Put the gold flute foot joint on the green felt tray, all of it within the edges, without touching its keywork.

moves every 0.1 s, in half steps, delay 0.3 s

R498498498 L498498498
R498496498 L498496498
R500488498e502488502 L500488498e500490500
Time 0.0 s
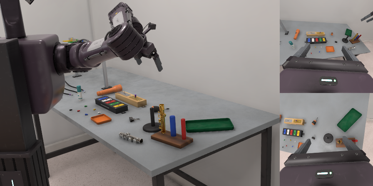C517 R501588626527585545570515430110e481542522 L375581684587542525531491405110e258581626

R500474498e502474500 L500474498e500476500
R500464498e500462500 L500464498e500464500
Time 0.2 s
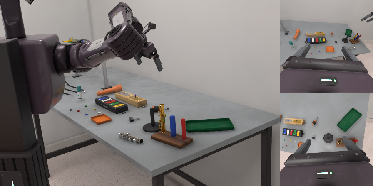C517 R501587626527585545570515430110e481542522 L375581683587542525531491405110e258581626

R498456498e502458502 L498456496e502460502
R498446498e502456502 L498446498e502458506
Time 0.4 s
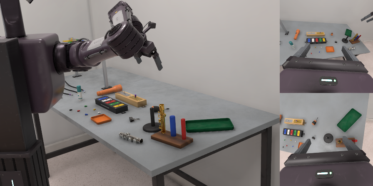C517 R501586626527585545570515430110e481541522 L375579684587542525531491405110e259580626

R498450498e502458502 L500450498e504462506
R500458498e502460502 L498458498e502462502
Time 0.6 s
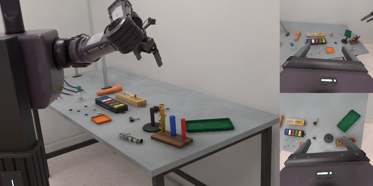C517 R501581626527585545570515430110e481537522 L375575684587542525531491405110e259576626

R500464498e502462500 L498464498e500462498
R498462498e502460500 L498462498e500462498
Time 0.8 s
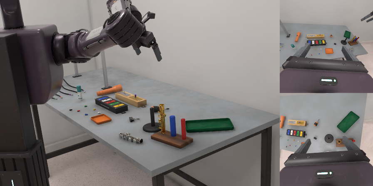C517 R501575626527585545570515430110e481533522 L375568684587542525531491405110e259571626

R498458498e502458500 L500458498e500460500
R500456498e502458502 L498458498e500458502
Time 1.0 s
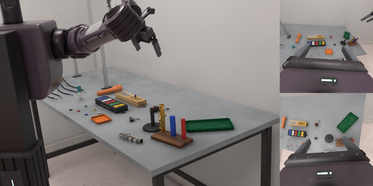C517 R501571626527585545570515430110e481528522 L375564684587542525531491405110e259567627

R500460498e502462502 L498460498e500462500
R498462498e502462500 L498460498e502464502
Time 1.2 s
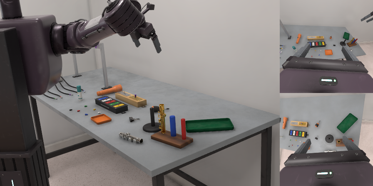C517 R501567626527585545570515430110e481524522 L375560684587542525531491405110e259563626

R498460498e500460500 L500460498e502462502
R500462496e500462500 L500464498e500464500
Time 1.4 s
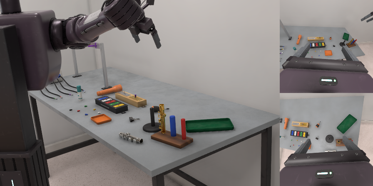C517 R501562626527585545570515430110e481519522 L375555684587542525531491405110e259558627

R500462496e502462500 L498462496e500464500
R498460498e502460502 L498458496e500462500
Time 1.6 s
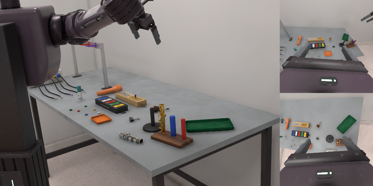C517 R501558626527585545570515430110e481515522 L375551684587542525531491405110e259554627

R498462498e502460502 L498462498e500462500
R498460498e502460502 L498462498e500462500
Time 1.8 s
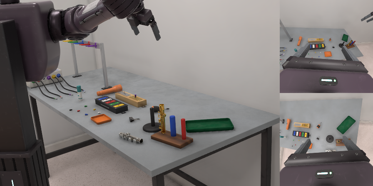C517 R501555626527585545570515430110e481511522 L375548684587542525531491405110e259550627

R498462498e502462500 L500462498e500462500
R500472498e500464500 L500472498e498464496
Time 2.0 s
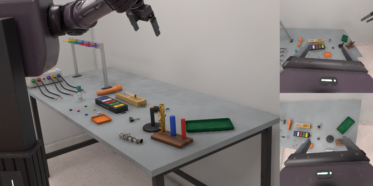C517 R501550626527585545570515430110e481507522 L375543683587542525531491405110e259545627

R500484498e500476500 L498484498e498476496
Re502490500 L498494496
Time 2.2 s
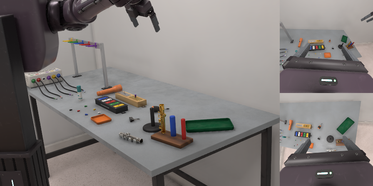C517 R501545626527585545570515430110e481502522 L375539684587542525531491405110e259541626

hold
hold
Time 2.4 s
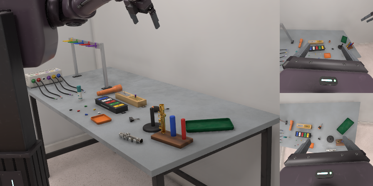C517 R501543626527585545570515430110e481498522 L375536684587542525531491405110e259537626

hold
R504514500504512506500
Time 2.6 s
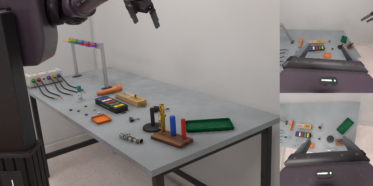C517 R501543626527585545570515430110e481497522 L375536683587542525531491405110e258536626

R510532502510526514500
R516550504514540522500
R518564502517550528500
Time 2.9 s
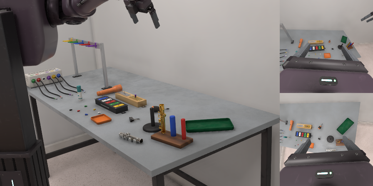C517 R501543626527585545570515430110e481497522 L375536683587542525531491405110e258535625

R516572496519556532500 L500498498
R512574490519558532500
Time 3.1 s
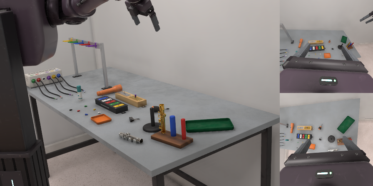C517 R502546626527585546562521425110e481498522 L375536683587542525531491405110e258535625

R508574484521558532500
R506574478521558532500
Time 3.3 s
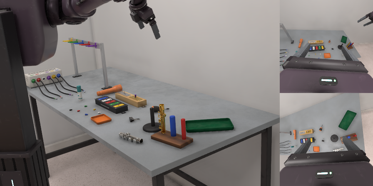C517 R504553627526585546544532416110e482500522 L375536683587542525531491405110e258535625

R505574474521556530500e476528478
R503574472523556530500e470534475
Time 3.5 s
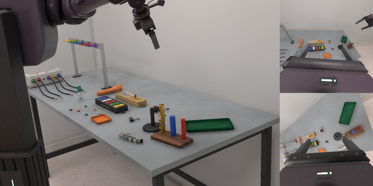C517 R506562626525585546520542412110e481502520 L375536684587542525531491405110e258535626

R499572470523554530500e465524473
R497570470525552531500e472462489
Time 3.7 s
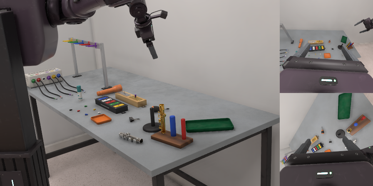C517 R507570624525584548495550414110e479504518 L375536684587542525531491405110e258535626

R497570468527552533500e490424510
R497568462527552533460e496448510
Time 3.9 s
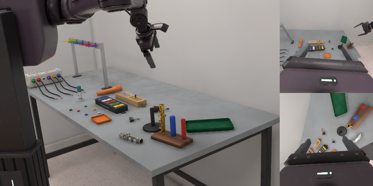C517 R507577622525583549477554419110e475508515 L375536683587542525531491405110e258535626

R497566464529552533460e500482502
R495564466531550535460e512498508
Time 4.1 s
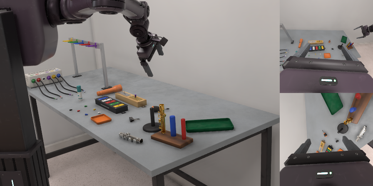C517 R507587619526581552449558436110e472505514 L375536683587542525531491405110e258535626

R495562468533548535500e526502515
R495560470533548535500e538510521
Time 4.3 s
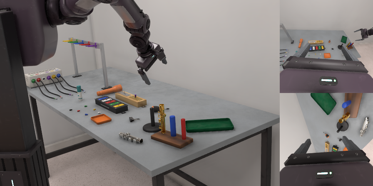C517 R507595615527579555431556454110e472499515 L375536684587542525531491405110e258536626

R496556476533548537460e545518525
R496550482533544537500e545530527
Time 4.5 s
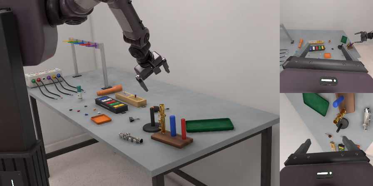C517 R507602612528576559417550476110e473499515 L375536684587542525531491405110e258536626

R498536488525532529500e536526523
R504518492514520516500e545506541
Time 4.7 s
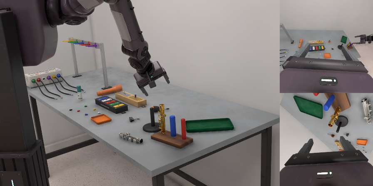C517 R506609608529572563408539498086e477500518 L375536683587542525531491405110e258536626

R504510496508514512500e584484596
R496514500510512512500e590492610
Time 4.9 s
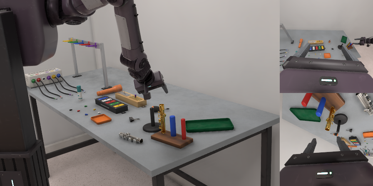C517 R506615606530568567405525518070e482503521 L375536683587542525531491405110e258536626

R494516502510512514500e554512575
R500514502510514514500e533516549
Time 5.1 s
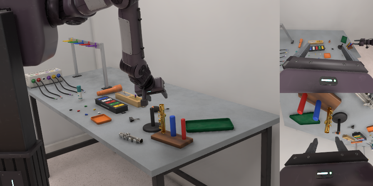C517 R507617606531566568405517527060e486504524 L375536683587542525531491405110e258536626

R500512500510514514500e527522545
R498506498506508508500
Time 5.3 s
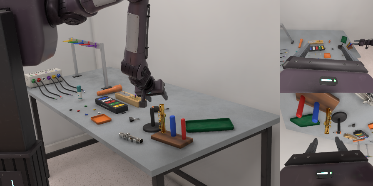C517 R506619606531565569406511532060e497502537 L375536683587542525531491405110e258536626

hold
R498498500
